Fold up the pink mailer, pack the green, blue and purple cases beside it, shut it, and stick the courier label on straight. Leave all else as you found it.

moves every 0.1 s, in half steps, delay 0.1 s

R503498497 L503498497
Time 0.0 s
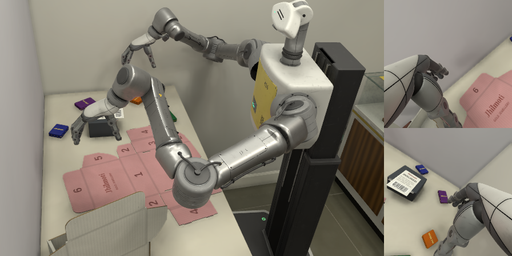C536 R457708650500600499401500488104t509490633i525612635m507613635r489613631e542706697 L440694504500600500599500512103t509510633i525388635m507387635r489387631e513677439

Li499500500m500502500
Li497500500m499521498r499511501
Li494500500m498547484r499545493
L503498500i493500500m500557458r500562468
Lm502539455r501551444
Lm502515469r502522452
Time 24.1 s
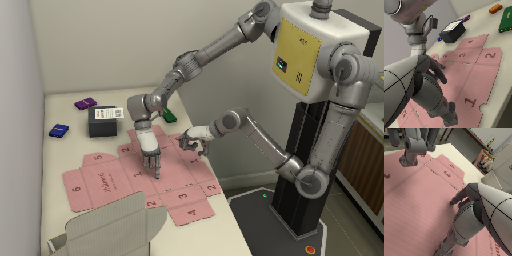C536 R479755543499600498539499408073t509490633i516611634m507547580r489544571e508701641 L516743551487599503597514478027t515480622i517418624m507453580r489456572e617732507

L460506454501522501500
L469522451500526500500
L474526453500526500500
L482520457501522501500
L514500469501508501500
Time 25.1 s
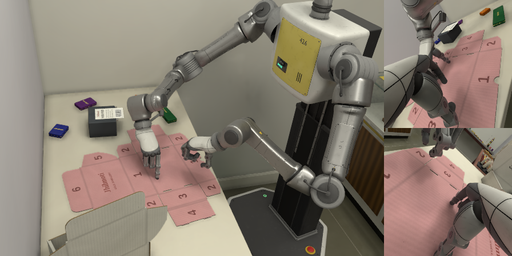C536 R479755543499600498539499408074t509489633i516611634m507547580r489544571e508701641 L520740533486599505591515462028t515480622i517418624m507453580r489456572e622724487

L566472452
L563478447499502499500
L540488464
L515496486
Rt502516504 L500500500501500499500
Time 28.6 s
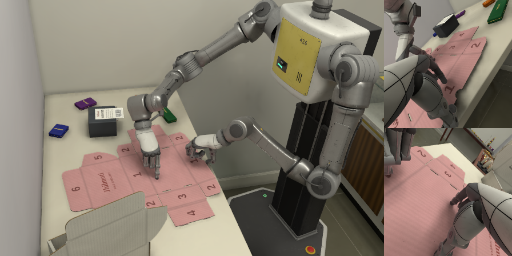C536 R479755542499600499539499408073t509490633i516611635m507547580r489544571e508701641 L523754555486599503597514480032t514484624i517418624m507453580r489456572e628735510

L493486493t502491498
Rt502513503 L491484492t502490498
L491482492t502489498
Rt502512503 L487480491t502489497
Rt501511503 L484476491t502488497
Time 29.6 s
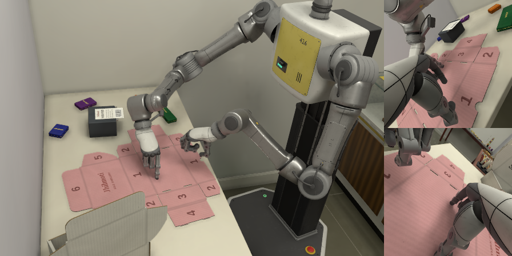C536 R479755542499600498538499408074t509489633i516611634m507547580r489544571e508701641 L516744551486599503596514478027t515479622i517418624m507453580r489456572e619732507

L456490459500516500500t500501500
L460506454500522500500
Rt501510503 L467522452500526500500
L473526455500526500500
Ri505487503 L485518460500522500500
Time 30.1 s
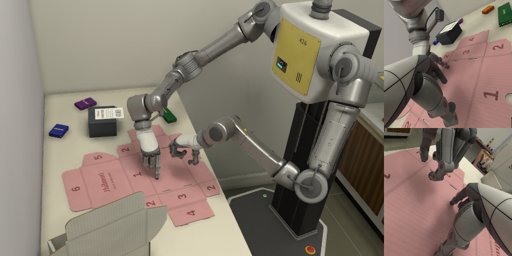C536 R479755542499600498538498408074t509489633i516611634m507547580r489544571e509701641 L507744541487599505591514461028t515480622i517418624m507453580r489456572e611724493

Rt501509502 L520498472501506501500
L551480484501492501500
L567472487500486500500
L568470483500486500500
L566468473
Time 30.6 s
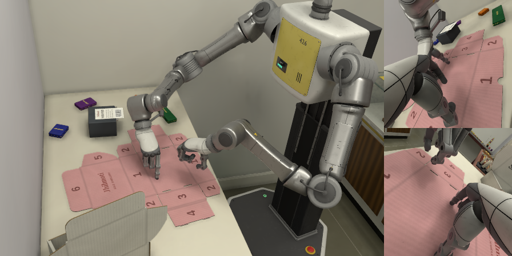C536 R479755542499600498538498408074t509488632i516610634m507547580r489544571e509701641 L516742533486599506590515460028t515480622i517418624m507453580r489456572e619722485

Rt501509502 L566468462500496497500
L566472452500500497500
L562478448
Rt501508502 L539490465
L512498489
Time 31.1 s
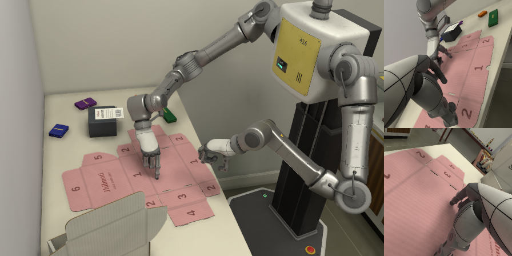C536 R479755542499600498538498408074t509488632i516610634m507547580r489544571e509701641 L534734522486599505591514461028t515480622i517418624m507453580r489456572e636717476

hold
Rt501508502
Rt501507502
L500500500
Rt501507501
hold
Rt501507501
hold
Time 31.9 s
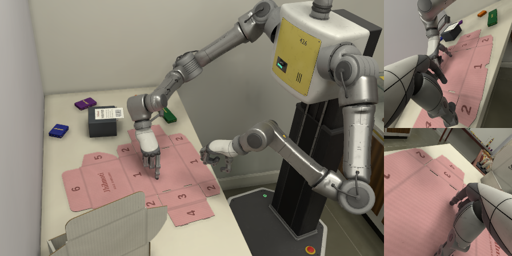C536 R479755542499600498538498408075t509488632i516610634m507547580r489544571e509701641 L534734522487599505591514461028t515480622i517418624m507453580r489456572e638716475

hold
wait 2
L483508544500492500500
L467516588500484500500
L458518607500482500500
L461520604500482500500
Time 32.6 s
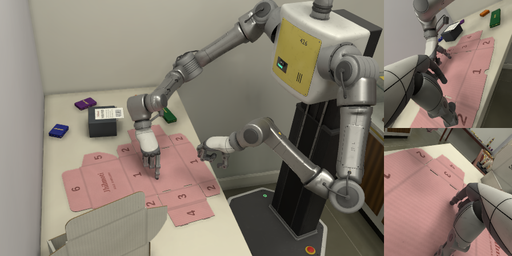C536 R479755542499600498538499408075t509488632i517611634m507547580r489544571e509701641 L531736531487599505593514467028t515480622i517418624m507453580r489456572e632723484

L473530594499484501500
L486546579499488501500
L505566555500492500500
L516578533
L514566515
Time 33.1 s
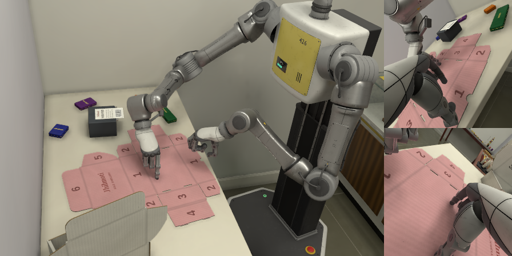C536 R479755542499600498538499408074t509488632i517611634m507547580r489544571e508701641 L525747554487599502597513479028t515480622i517418624m507453580r489456572e626734507

L506548502
L501526499
hold
hold
hold
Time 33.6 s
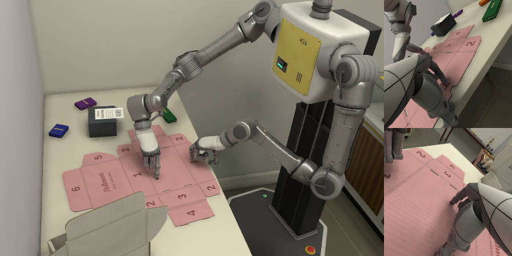C536 R479755542499600498538499408074t509488632i517611634m507547580r489544571e508701641 L527757556487599503597514479028t515480622i517418624m507453580r489456572e632735510

hold
hold
Lt500501501
hold
hold
hold
hold
Lt500502502
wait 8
Lt499503501
hold
hold
hold
hold
Ri504487504
hold
hold
Ri504487503
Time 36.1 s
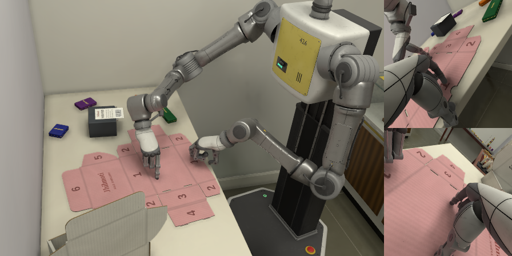C536 R479755542499600498539499408074t509489632i517611635m507547580r489544571e508701641 L527757556487599503597514479028t515480622i517418624m507453580r489456572e632735510

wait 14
Lt499503502
hold
hold
hold
hold
Lt499504501
hold
hold
hold
hold
hold
Ri503487503
hold
hold
L496506496
L490504494
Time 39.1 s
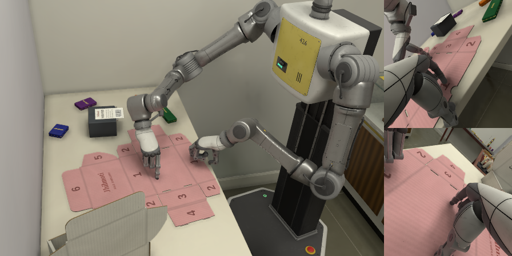C536 R479755542499600498539499408074t509489632i516611634m507547580r489544571e508701641 L527757556487599503597514479028t515480622i517418624m507453580r489456572e632735510

L487504491500502500500
L487504488t500501501
L487504488
L485504490
Lt500499501
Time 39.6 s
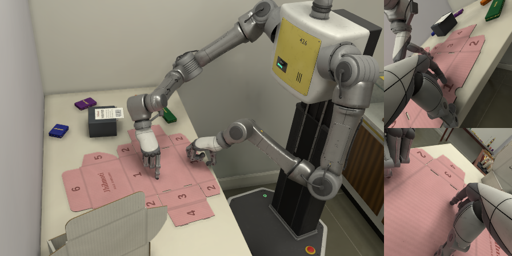C536 R479755542499600498539499408074t509489632i516611634m507547580r489544571e508701641 L524757554487599503597513479031t514484622i517418624m507453580r489456572e629734508

hold
Lt501495500
hold
Ri504487503 Lt501494500
Lt501493500
Lt501492500
Lt501491500
hold
Lt502490500
Lt502489500
Ri505487504
Lt502488500
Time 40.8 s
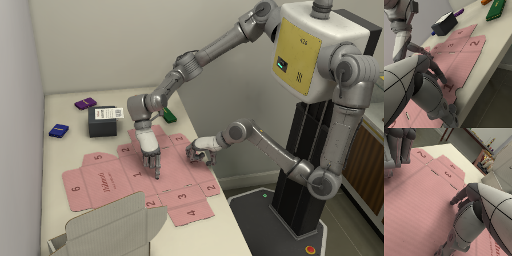C536 R479755542499600498539499408074t509489632i516611634m507547580r489544571e508701641 L524757554487599503597513479031t514484622i517418624m507453580r489456572e629734509

hold
L493504493t502487499
hold
Lt502487499
Lt502486499
hold
Lt503485498
hold
Lt503485498
Lt503484498
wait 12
L490500494
L490498494t503485497
L490496494
L490494494
L490492494
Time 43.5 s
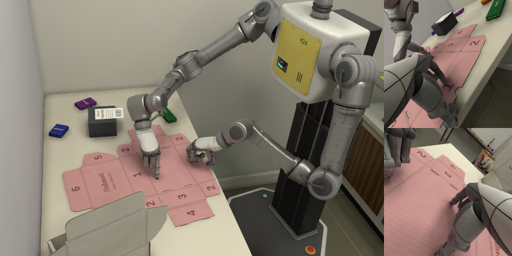C536 R479755542499600498539499408074t509489632i516611635m507547580r489544571e508701641 L524757554488599503597513479030t514482622i517418624m507453580r489456572e629734509

L491492495
L490492496
L490492496
L491490495
L491492495
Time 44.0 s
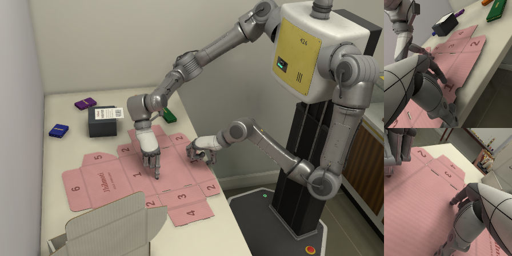C536 R479755542499600498539499408074t509489632i516611635m507547580r489544571e508701641 L524756554487599503597513479030t514482622i517418624m507453580r489456572e628734508

hold
hold
hold
hold
hold
hold
hold
hold
Lt503486497
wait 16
Lt502487498
hold
hold
hold
L490494494
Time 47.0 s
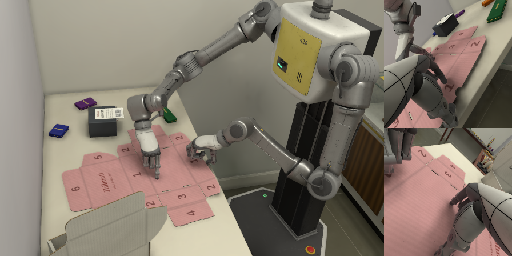C536 R479755542499600498539499408074t509489632i516611635m507547580r489544571e508701641 L524755554487599503597513479030t514482622i517418624m507453580r489456572e628734508

L490492494e489494485
L490490494
L488490495
L488490495
L490490494500504503500
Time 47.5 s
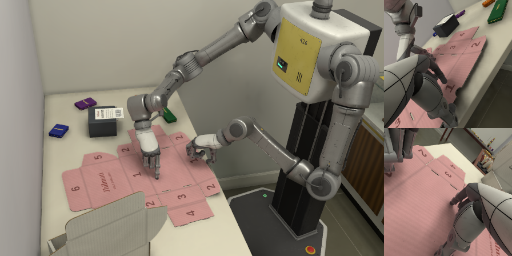C536 R479755542499600498539499408074t509489632i516611635m507547580r489544571e508701641 L524754554487599503597513480030t514483623i517418624m507453580r489456572e627734507

L490490494
L488490495
L488488495
L487488494
L487488494
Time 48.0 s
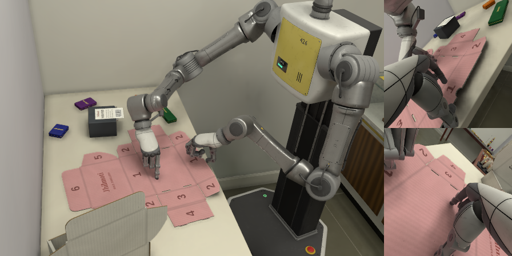C536 R479755542499600498539499408074t509489632i516611635m507547580r489544571e508701641 L523752553487599503597514479031t514483623i517418624m507453580r489456572e626733506

L487488494
Ri505487503 L487488494
L485488492
L485486492
L484486491
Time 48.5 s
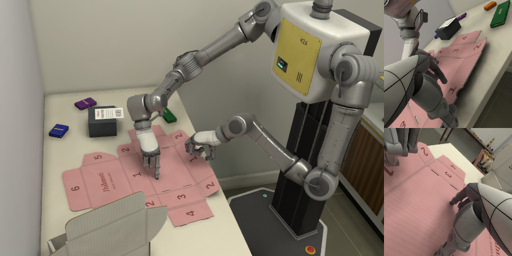C536 R479755542499600498539499408074t509489632i516611634m507547580r489544571e508701641 L522749553487599503597514479031t514483623i517418624m507453580r489456572e624733506

L483486493
L483488493
L485494492t502487498
L488498495
hold
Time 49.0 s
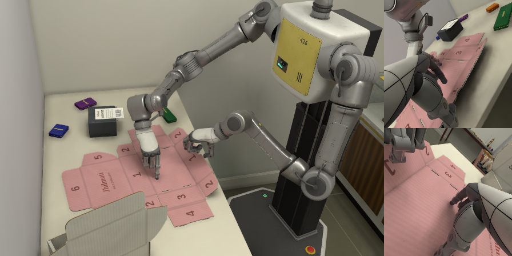C536 R479755542499600498539499408074t509489632i516611634m507547580r489544571e508701641 L520746552487599503597514479031t514483622i517418624m507453580r489456572e621732505

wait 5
Lt502488499
hold
Lt502488500
hold
hold
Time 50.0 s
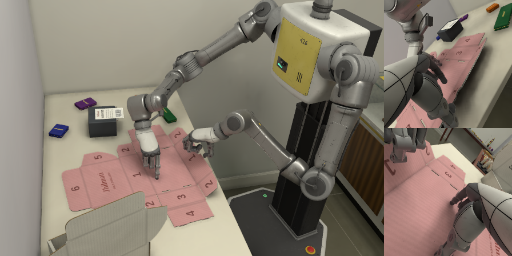C536 R479755542499600498539499408074t509489632i516611634m507547580r489544571e508701641 L520745552487599503597514479031t514483621i517418624m507453580r489456572e621732505

hold
hold
L477492487500504500500
L459480477500508500500
L448484462499514501500
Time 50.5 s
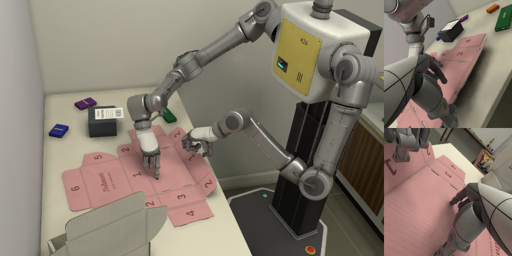C536 R479755542499600498539499408074t509489632i516611634m507547580r489544571e508701641 L518743551487599503597513477031t514483622i517418624m507453580r489456572e619731504

L443498452500520503500
L449520446501526501500
L459536447501528501500t500499503
L470542449501528501500t499507504
L482524454501524501500t499507503
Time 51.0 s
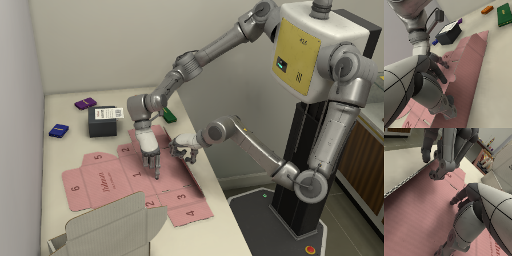C536 R479755542499600498538499408074t509489632i517611634m507547580r489544571e508701641 L506745540488599505590513458017t517469620i517418624m507453580r489456572e610722490

L515498465501508501500t499507503
L548478479501492501500t499507502
L567472485500488500500t499506501
L570470482500488500500t499505501
L568466469500492500500t499504500
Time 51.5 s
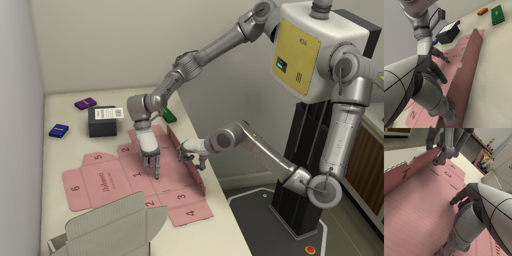C536 R479755542499600498538499408074t509489632i517611634m507547580r489544571e508701641 L514743533488599506589514457026t515478623i517418624m507453580r489456572e618720482

L566464459
L565470451t500500499
L562478448
L539486465
L513496488500502500500
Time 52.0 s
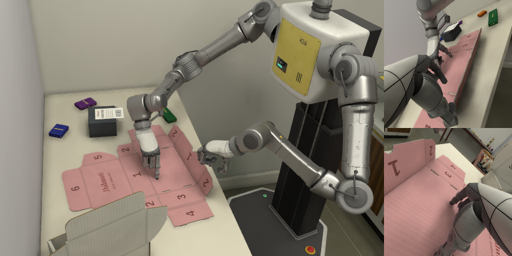C536 R479755542499600498538499408074t509489632i517611634m507547580r489544571e508701641 L533734521487599505591514460029t515481622i517418624m507453580r489456572e636715473

L500500500
hold
hold
hold
hold
hold
hold
Ri504487503
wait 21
L491538495500500497500
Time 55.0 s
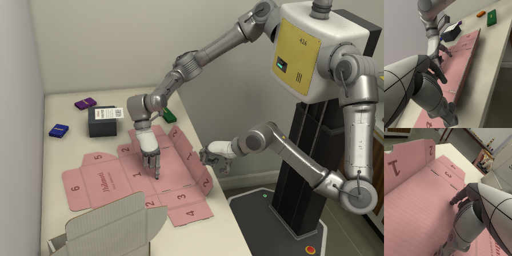C536 R479755542499600498539499408074t509489632i516611634m507547580r489544571e508701641 L533734520487599506590514460028t515481622i517418624m507453580r489456572e638713472

L482572490500502497500
L471572485500506500500
L458554481500510500500
L446528482500520500500
L443504487500530500500
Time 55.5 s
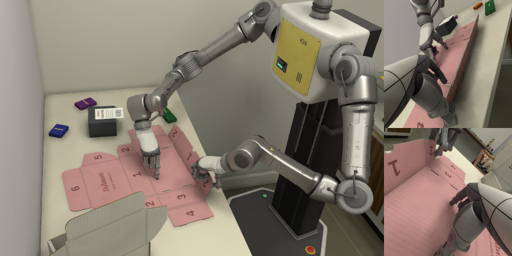C536 R479755542499600498539499408074t509489632i516611634m507547580r489544571e508701641 L526749517489599507588513454029t515481622i517418624m507453580r489456572e636714473

L446492498500534500500
L454488510500536500500t500499500
L460486521500538500500
L466488529501538501500
L473488537501536501500t500498500
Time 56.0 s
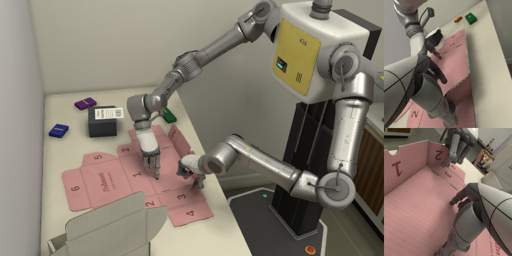C536 R479755542499600498539499408074t509489632i516611634m507547580r489544571e508701641 L513747519491599510568513427029t514481622i517418624m507453580r489456572e616703464

L479488545501536499500
L486490555501536499500
L495494563500534500500t500498499
L508502566500528500500
L518508567501522499500
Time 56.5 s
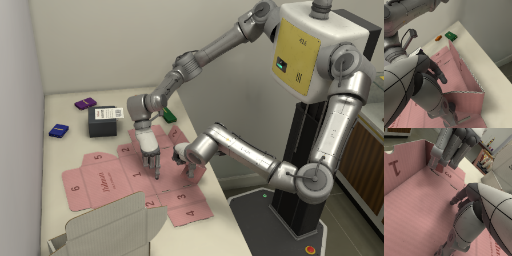C536 R479755542499600498539499408074t509489632i516611634m507547580r489544571e508701641 L510745533495599512540513410028t515480622i517418624m507453580r489456572e600697466

L525518559501516499500
L526522547500510500500
L517516526
L504502504
L491478474500498500500
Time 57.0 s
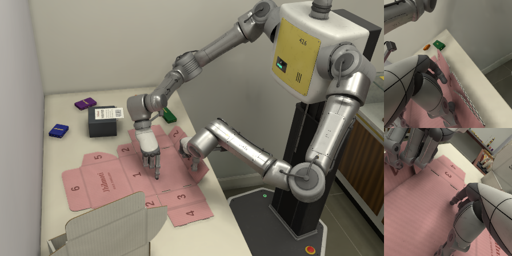C536 R479755542499600498539499408074t509489632i516611634m507547580r489544571e508701641 L515749545496599513530513406028t515480622i517418624m507453580r489456572e597701471

L485456447500496500500t500500501
L496450435501492499500
L508452430501488499500t500501500
L507452434500480500500e539480465
L498454436500470500500
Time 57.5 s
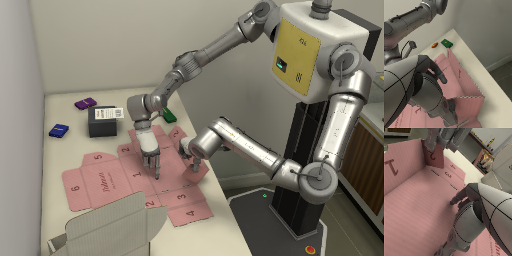C536 R479755542499600498539499408074t509489632i516611634m507547580r489544571e508701641 L515737529495599513538514408028t515480622i517418624m507453580r489456572e601694463

L495468434499464499500
L496486427499464499500
L501508418500464500500
L504524410500464500500
L504530408500464500500
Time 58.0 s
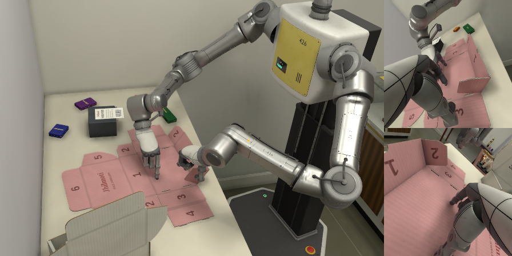C536 R479755542499600498539499408074t509489632i516611634m507547580r489544571e508701641 L514733509492599511566513426028t515480622i517418624m507453580r489456572e614691456

L503534409499466501500
L505544419499472501500
L504558429497480500500
L502572446499488499500
L502576464
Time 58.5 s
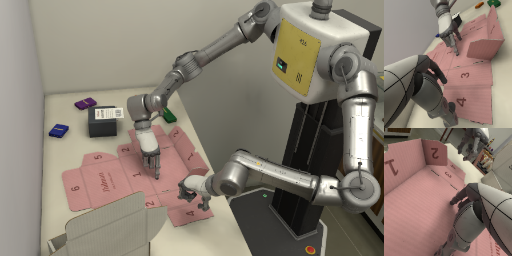C536 R479755542499600498539499408074t509489632i516611634m507547580r489544571e508701641 L516746486489599508582513445028t515480622i517418624m507453580r489456572e627693455

L502562483
L498544496
L499522501
hold
Lt500501501
